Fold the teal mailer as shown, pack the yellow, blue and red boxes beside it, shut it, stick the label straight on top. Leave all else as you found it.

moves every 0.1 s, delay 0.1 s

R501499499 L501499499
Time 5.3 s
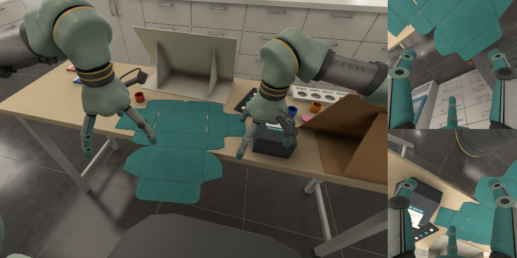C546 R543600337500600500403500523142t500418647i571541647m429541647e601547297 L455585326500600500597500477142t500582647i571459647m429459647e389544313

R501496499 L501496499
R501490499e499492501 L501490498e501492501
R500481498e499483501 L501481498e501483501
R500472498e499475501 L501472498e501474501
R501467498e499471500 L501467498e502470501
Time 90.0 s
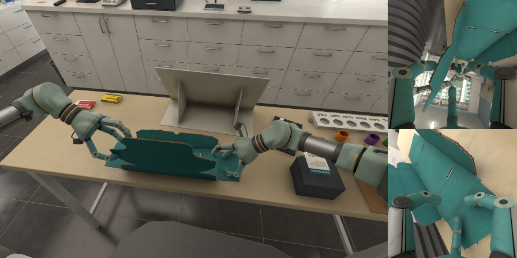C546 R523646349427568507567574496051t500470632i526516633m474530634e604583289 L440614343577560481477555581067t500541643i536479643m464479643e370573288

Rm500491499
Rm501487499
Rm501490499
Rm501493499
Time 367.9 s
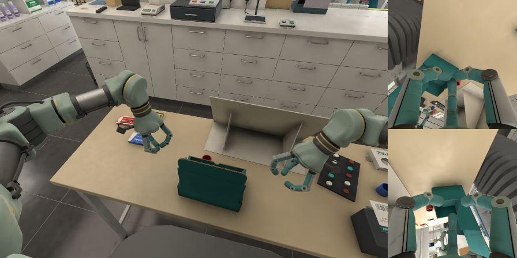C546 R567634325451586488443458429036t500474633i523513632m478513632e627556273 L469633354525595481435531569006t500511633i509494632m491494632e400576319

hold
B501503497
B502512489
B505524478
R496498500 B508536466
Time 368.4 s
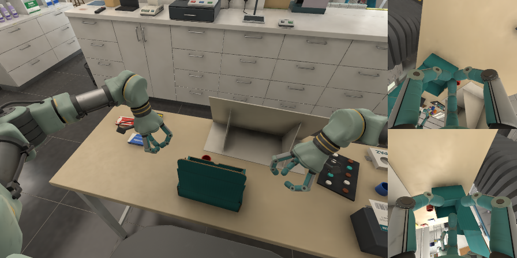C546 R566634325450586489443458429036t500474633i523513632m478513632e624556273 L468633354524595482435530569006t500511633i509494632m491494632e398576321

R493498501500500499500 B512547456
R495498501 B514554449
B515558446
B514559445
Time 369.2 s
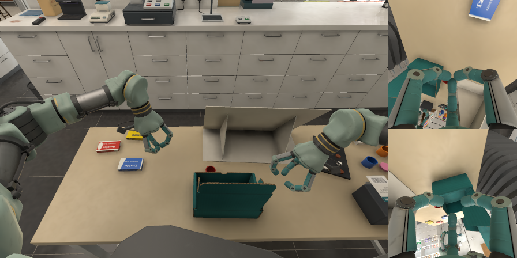C546 R568633324451587488443458429036t500474633i523513632m478513632e627556272 L469633354525595481435531569006t500511633i509494632m491494632e401576321

B504520481
hold
hold
hold
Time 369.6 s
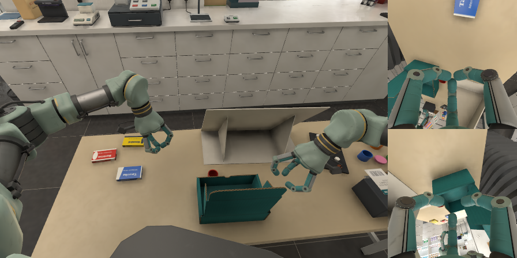C546 R568633324451587488443458429036t500474633i523513632m478513632e629556271 L470633353525595481435531569006t500511633i509494632m491494632e402576318

hold
hold
hold
hold
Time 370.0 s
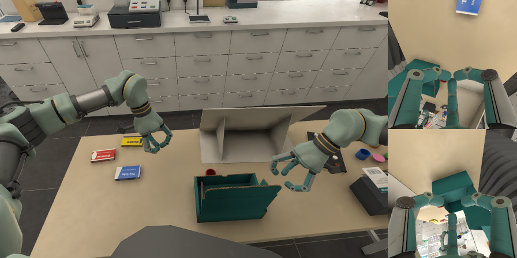C546 R567633325451586489443458429036t500474633i523513632m478513632e626556273 L468633354525595481435530569006t500511633i509494632m491494632e400576319

hold
hold
hold
hold
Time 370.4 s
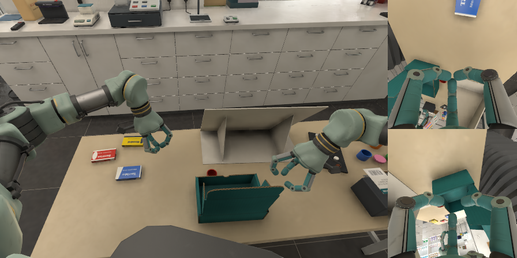C546 R567633324451586488443458429036t500474633i523513632m478513632e627556273 L469633354525595481435531569006t500511633i509494632m491494632e400576319

hold
R499500499 L499500499
R499505499e498508503 L499505499e503507502
R499514499e498517503 L500514499e503516502
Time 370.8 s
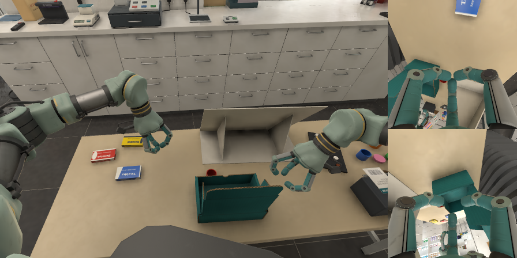C546 R567634324451586489443458429036t500474633i523513632m478513632e627556273 L469633354525595481435531569006t500511633i509494632m491494632e400576319

R500523498e498526502 L500523498e503525502
R500526498e498529502 L501526498e503528502
R500523499e499526502 L500523499e503526502
R500515499e498519502 L500515499e503519502
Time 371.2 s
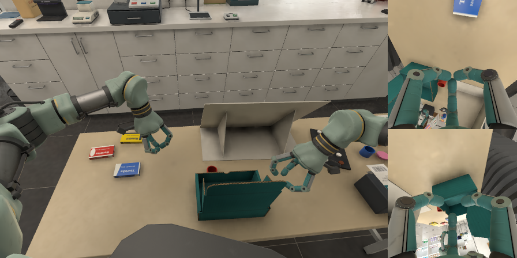C546 R567634324451586488443458429036t500474633i523513632m478513632e627557273 L469634354525595481435531569006t500511633i509494632m491494632e400577319

R500506499
hold
hold
hold
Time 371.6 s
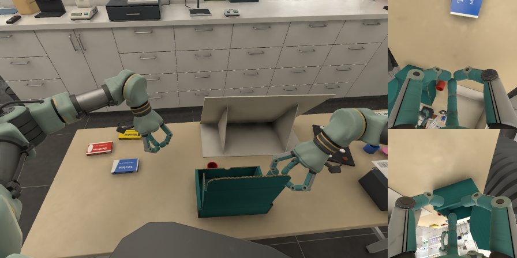C546 R567633324451586489443458429036t500474633i523513632m478513632e627555273 L469633354525595481435531569006t500511633i509494632m491494632e400576319

L500500499
hold
R504495500 L498500501501503500500t500507500i506497500m493497500
R516485504 L492500506502510500500t500515500i513492500m486492500
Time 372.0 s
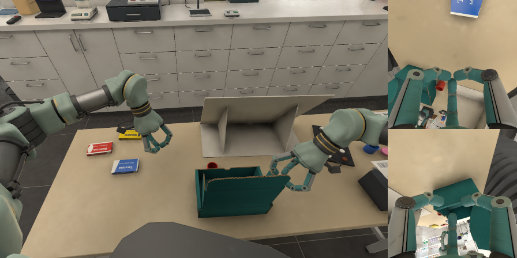C546 R567633325451586488443458429036t500474633i523513632m478513632e627556273 L469633354525595481435530570009t500513633i510494632m490494632e400576319

R528474508 L487500512503517500500t500520502i520489503m480489503
R535468510 L484500515504521500500t500519507i523487513m477487513
R531471508 L484500516504522499500t500524513i524486514m476486514
R520481504 L483501516504522499500t500526511i519489508m481489508
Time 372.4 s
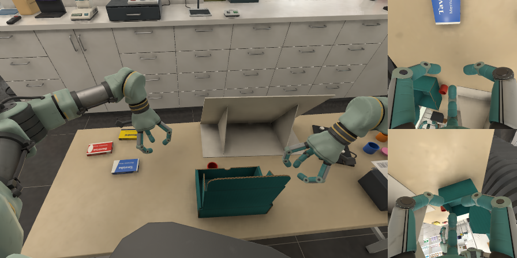C546 R578624328451586489443458429036t500474633i523513632m478513632e629551270 L464634359521596480454527584066t500539641i536479644m464479644e401573321

L483500516504522500500i514492503m486492503
R501498499 L483500516505522500500
L483500515505523500500t500503499
L483501515505523500500
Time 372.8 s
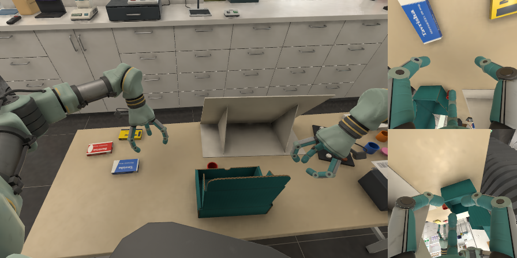C546 R580622329451586489443458429036t500474633i523513632m478513632e629550270 L457634365516597480479523595099t500557647i550471647m450471647e403570322

L483501515505522500500t500501500
L483500516504522500500
L483500516504522500500
L483500515504522499500
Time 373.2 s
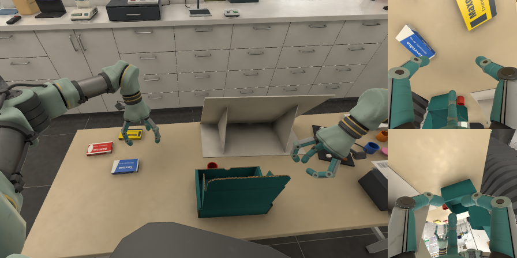C546 R580622329451586489443458429036t500474633i523513632m478513632e629550270 L451635371510598481506518598100t500559647i550471647m450471647e405567324

L484501515505522499500
L483501515505522500500
L483500515505522500500
L483500515505522500500
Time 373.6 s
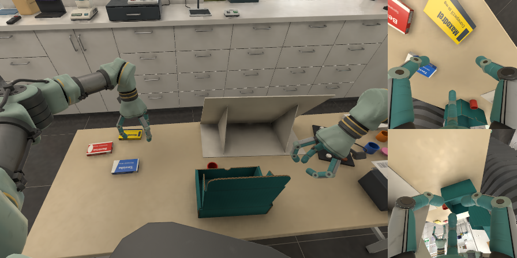C546 R580622328451586488443458429036t500474633i523513632m478513632e629550270 L445636377506599484533513594100t500559647i550471647m450471647e407565325

L483500515504522500500
L484501515504523500500
L484500515504523500500
L484500515505522499500
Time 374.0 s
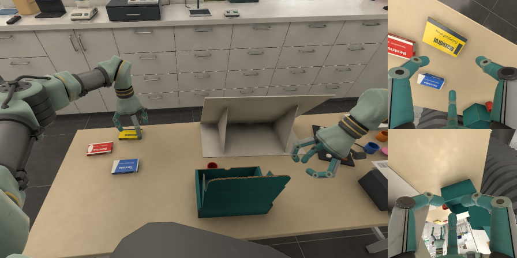C546 R580622328451586488443458429036t500474633i523513632m478513632e629550270 L439637383503599488558508581100t500559647i550471647m450471647e409564326

L483500515505522499500
L483500515505522500500
L483500515505522500500
L483500514504522500500
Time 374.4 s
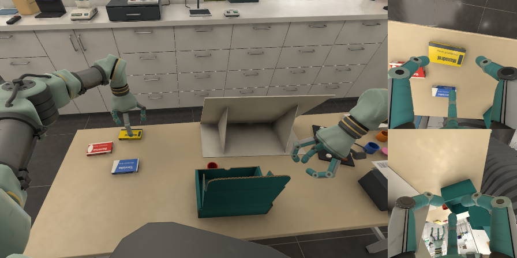C546 R580622328451586489443458429036t500474633i523513632m478513632e629550270 L433637389501600493578504563100t500559647i550471647m450471647e411564327

L485500512504519500500
L491500507503513500500
L496499502
hold
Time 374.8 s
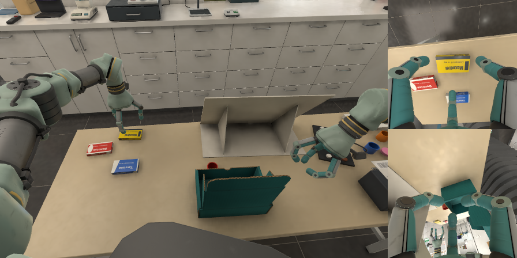C546 R580622328451586488443458429036t500474633i523513632m478513632e629550270 L429638393500600496588502548100t500559647i550471647m450471647e412564327

hold
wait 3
R500499499 L500498497
R500500500
hold
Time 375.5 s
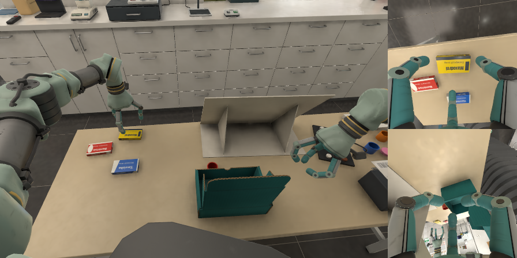C546 R580622329451586489443458429036t500474633i523513632m478513632e629550270 L429637393500600497588502548100t500559647i550471647m450471647e411564327

R500499499
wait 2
Lt500501500i501499500m499499500
Lt500506501i505497501m495497501
Lt500511501i512493501m488493501
Lt500516501i517490500m483490500
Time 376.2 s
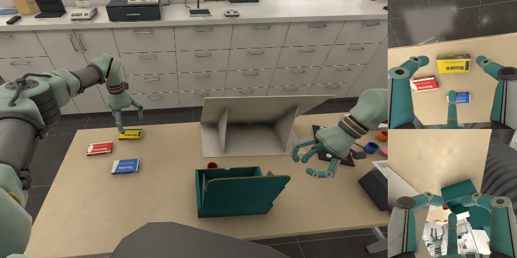C546 R580622329451586488443458429036t500474633i523513632m478513632e629550270 L429637393500600497588502548108t500563648i554469648m447469647e411564327

Lt500514500i515491499m485491499
Lt500511499
Lt500506498i503498499
Lt500503499
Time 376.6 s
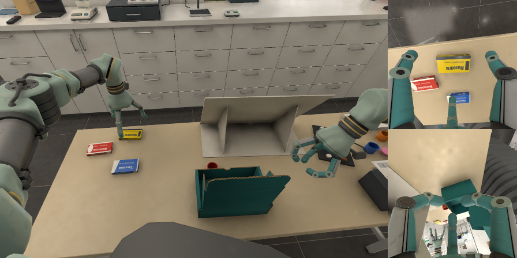C546 R580622329451586489443458429036t500474633i523513632m478513632e629550270 L429637393500600497588502548142t500580647i571459647m429459647e411564327

hold
Lt500491500i495503500m506504500
Lt500487500i490506500m510506500
Lt500489500i490506500m509506500
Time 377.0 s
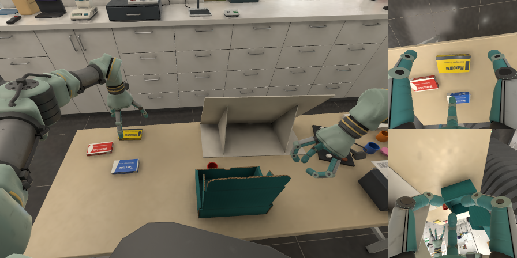C546 R580622329451586489443458429036t500474633i523513632m478513632e629550270 L429637393500600497588502548138t500576647i567461647m433461647e411564327

Lt500493499i491505499m509505499
Lt500494500i491505500m509505500
Lt500495500i492505500m509505500
Lt500494500i496502500m504502500
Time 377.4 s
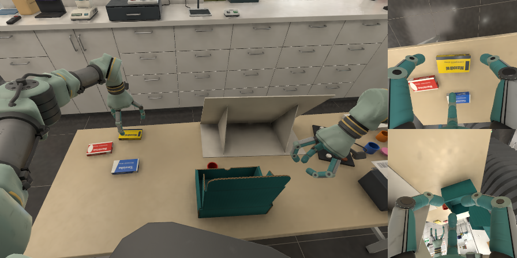C546 R580622329451586489443458429036t500474633i523513632m478513632e629550270 L429637393500600497588502548112t500565647i555468647m445468647e411564327

Lt500497500i499501500m501500500
Lt500495501i488507500m511507500
Lt500499500i499501500m501501500
Lt500497500i496502500m504502500
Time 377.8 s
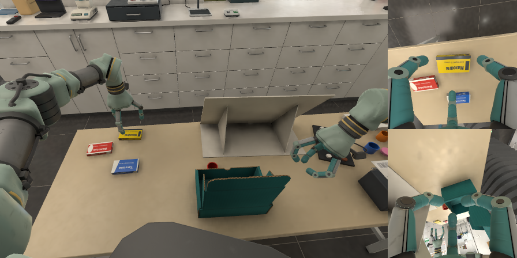C546 R580622329451586489443458429036t500474633i523513632m478513632e629550270 L429637393500600497588502548096t500560647i547473647m453473647e411564327

Lt500499499i504497499m496497499
hold
hold
hold
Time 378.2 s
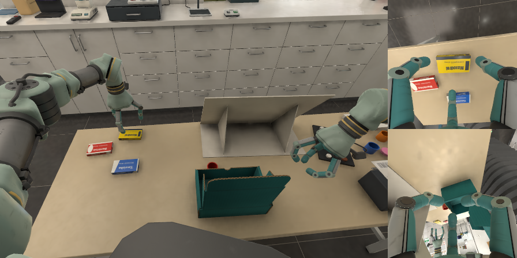C546 R580622329451586489443458429036t500474633i523513632m478513632e629550270 L429637393500600497588502548100t500558646i550471646m450471646e411564327

Li501500500
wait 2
L501502498500499500500
L501512498500498500500
L502521498500497500500
L502526499500497500500
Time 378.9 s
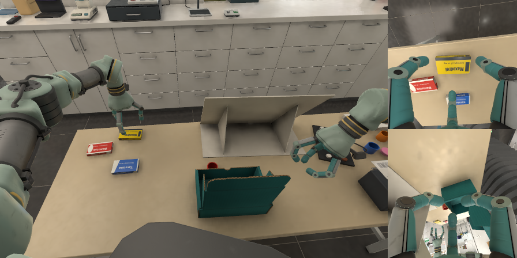C546 R580622329451586489443458429036t500474633i523513632m478513632e629550270 L429641393500600496587502550101t500558646i551471646m449470646e413566327

L502524499
L501520498500499500500
L500516498
L500513498
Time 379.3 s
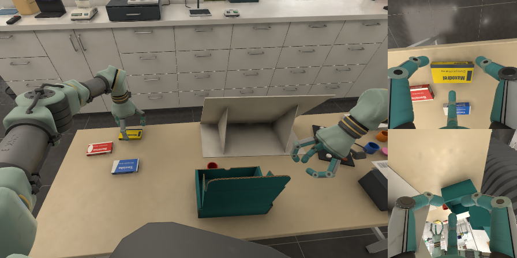C546 R580622329451586488443458429036t500474633i523513632m478513632e629550270 L429650393500600496586502551101t500558646i551471646m449470646e416571328

L500511498
hold
L500502497
hold
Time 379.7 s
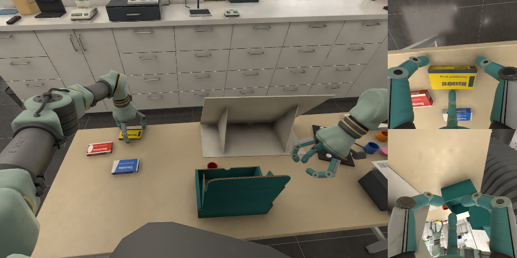C546 R580622329451586489443458429036t500474633i523513632m478513632e629550270 L429653393500600496586502551101t500558646i551471646m449470646e418573328

hold
Lt500497500i497502500m503502500
Lt500489500i490506500m510506500
Lt500488500i489506500m511507500
Li489506500m511507500
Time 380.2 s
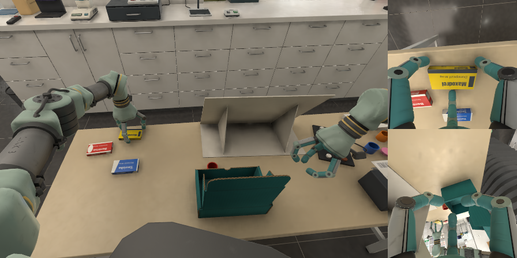C546 R580622329451586489443458429036t500474633i523513632m478513632e629550270 L429653393500600496586502551088t500551646i546474646m455474646e418573328

Lt500494500i489506500m510506500
Lt500496500i496502500m502501500
Lt500489498i487507497m514508497
Lt500480495i475514492m526515491
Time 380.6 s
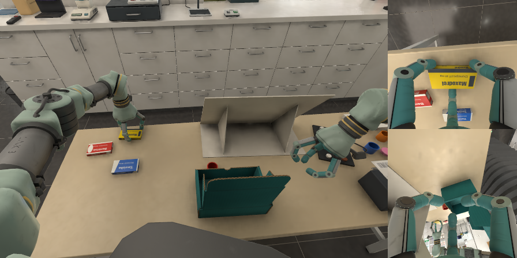C546 R580622329451586489443458429036t500474633i523513632m478513632e629550270 L429653393500600496586502551073t500545646i538479646m461477647e418573328

Lt500477493i470516489m533519487
Lt500482495i475508492m534520487
Lt500482495i477499494m536523486
Lt500488497i484489498m531523488
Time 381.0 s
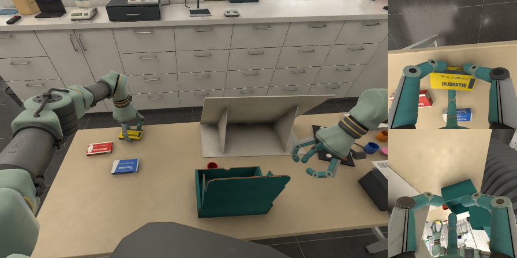C546 R580622329451586488443458429036t500474633i523513632m478513632e629550270 L429653393500600496586502551052t500531643i525497641m462475646e418573328

Lt500493499i489484501m526522491
Lt500498501i493483502m521520494
Lt500502501i498484502m517517496
Lt499505501i503486502m516513497
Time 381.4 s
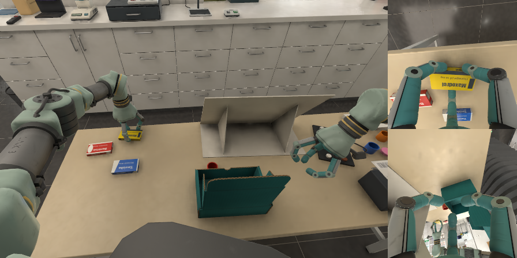C546 R580622329451586489443458429036t500474633i523513632m478513632e629550270 L429653393500600496586502551054t500530645i524492644m458476647e418573328

Lt500506501i504489502m515509498
Li500491501
L500498498t499497499i492495499m526515493
L500492498t499489497i482500495m533519489
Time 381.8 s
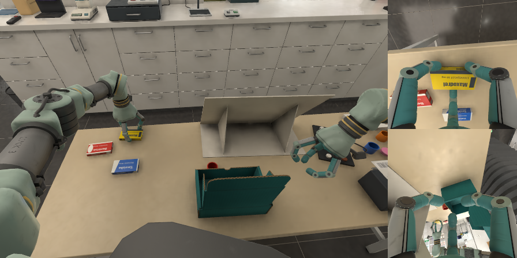C546 R580622329451586489443458429036t500474633i523513632m478513632e629550270 L429653393500600496586502551063t500537646i531484646m458478647e418573328

L500483498t499483495i476504492m538521485
L500476498t499485496i477502493m534519488
L501473497t499487496i480500494m532517489
L514477488t499492497i487494497m528517491
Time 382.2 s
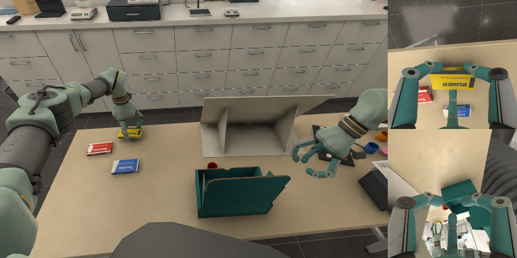C546 R580622329451586488443458429036t500474633i523513632m478513632e629550270 L429648393500600496586502551056t500533645i526488644m459477647e415569328

L531482476t499496499i492490499m524516493
L545486466500499500500t499498499i494491499m522515494
L550487463t499498500i495491500m521515495
L551486463t500496499i494501498m523512495
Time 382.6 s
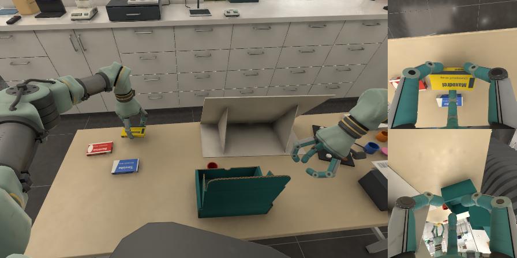C546 R580622329451586489443458429036t500474633i523513632m478513632e629550270 L441642385500600497586502552058t500534645i527487644m458477647e408565325

L551486463t500494498i492502497m525513494
L551485464i492501498
L550485464i492498499m522514495
L550485464499499500500m521515495e518501508
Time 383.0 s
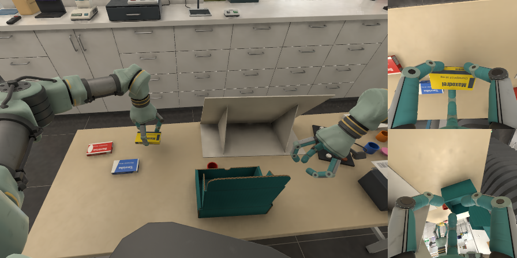C546 R580622329451586488443458429036t500474633i523513632m478513632e629550270 L459637373500600497585502552057t500534645i528490644m460476647e409563326

L550485464i491497498
L550485464
L550485464
L550485464i490496498
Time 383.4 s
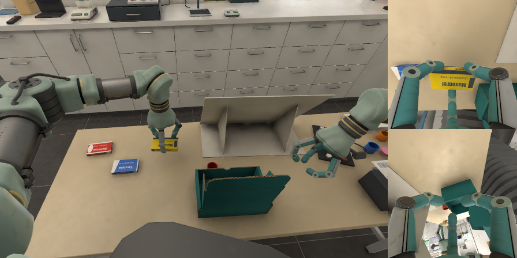C546 R580622329451586488443458429036t500474633i523513632m478513632e629550270 L477632360500600496585502553058t500534645i528490644m460476647e416563329

L550486464m522516494
L550486464500499500500
L550487464
L550488464
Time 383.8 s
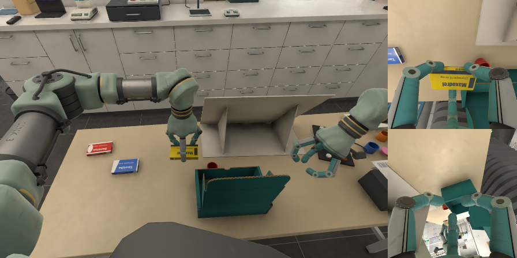C546 R580622329451586488443458429036t500474633i523513632m478513632e628550270 L495627348500600496584502553058t500534645i527489644m459477647e429562333

L549490464t500493498i489496498m523516494
L550493463
L550496463500499499500
L549504464
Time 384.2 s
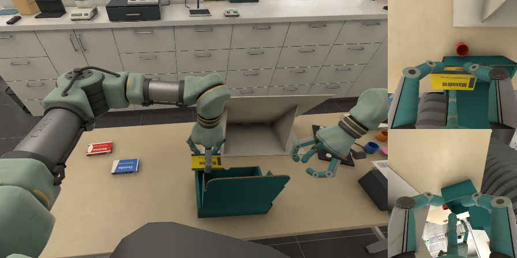C546 R580622329451586489443458429036t500474633i523513632m478513632e628550270 L513624335500600497584502554057t500534645i527489644m459477647e445562335

L546511466
L533512475e536516495
hold
hold
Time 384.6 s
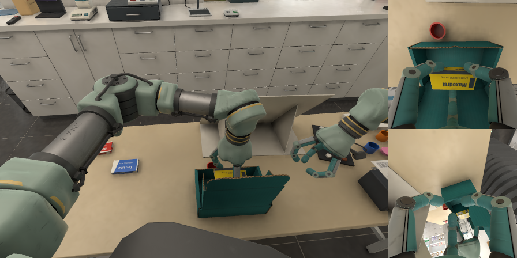C546 R580622329451586489443458429036t500474633i523513632m478513632e628550270 L528628325500600496584502554057t500534645i527489644m459477647e458567334

hold
hold
hold
hold
